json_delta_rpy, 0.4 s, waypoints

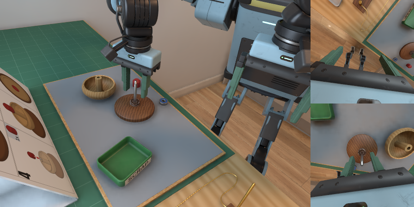R 500 -309 78, 0 0 -100, 4 -100 0, 46. L 502 -10 176, 0 0 -100, 0 -100 0, 110. Base. Camera 908 -41 426, -70 -35 -63, -51 86 9

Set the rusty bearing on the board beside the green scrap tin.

{"right": {"position": {"x": 1.1, "y": 0.0, "z": -34.4}, "rotation": {"roll": 0.0, "pitch": -0.1, "yaw": 0.0}}}
